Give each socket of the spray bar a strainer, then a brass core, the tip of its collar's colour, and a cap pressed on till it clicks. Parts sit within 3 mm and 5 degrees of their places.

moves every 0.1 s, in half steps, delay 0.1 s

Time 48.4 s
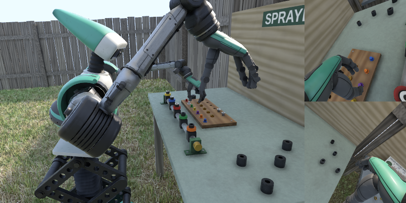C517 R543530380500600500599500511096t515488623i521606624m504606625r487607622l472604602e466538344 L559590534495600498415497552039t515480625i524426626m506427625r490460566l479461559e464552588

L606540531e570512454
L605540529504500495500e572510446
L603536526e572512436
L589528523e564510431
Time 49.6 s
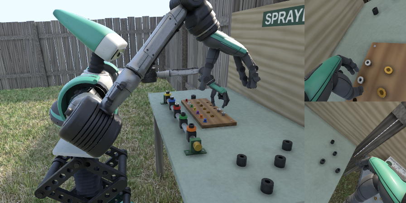C517 R543530380500600500599500511096t515488623i521606624m504606625r487607622l472604602e466539344 L593602543500600500414500551039t515480625i524426626m506427625r490460566l479461559e490556565

L503526501t500494500i499506500m500505500
L500524500t500494500i499506500m500505500
L500516500t500495500i500506500m500505500
Lt500495500i500506500m500505500
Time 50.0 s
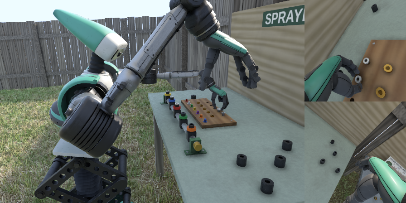C517 R543530380500600500599500511096t515488623i521606624m504606625r487607622l472604602e466539344 L594606543500600501414500551023t515472625i523435626m506434625r490460566l479461559e490558564

Lt500495500i500506500m500505500
Lt500494500i500506500m500505500
Lt500499499i500501499m500505500
Lt501495498i499503499m500501499
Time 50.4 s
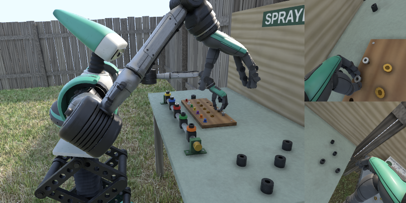C517 R543530380500600500599500511096t515488623i521606624m504606625r487607622l472604602e466539344 L594607543500600500414500551015t515469625i524440626m506439626r490460566l479461559e490558564

Lt501491497i499504498m500502498r500500497l500500498
Lt501491498m500501499
Lt501494499r500500497l500500497
L500498500r500500497
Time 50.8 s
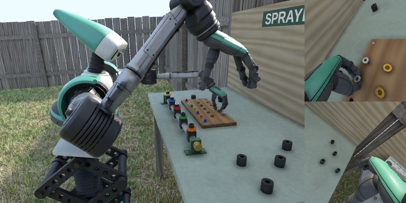C517 R543530380500600500599500511096t515488623i521606624m504606625r487607622l472604602e466539344 L594607543500600501414500551014t515468624i524440626m506439625r490460564l479461557e490558564

L500492500i499504499l500499498
L500484500r499499498
L498476501
L495468496
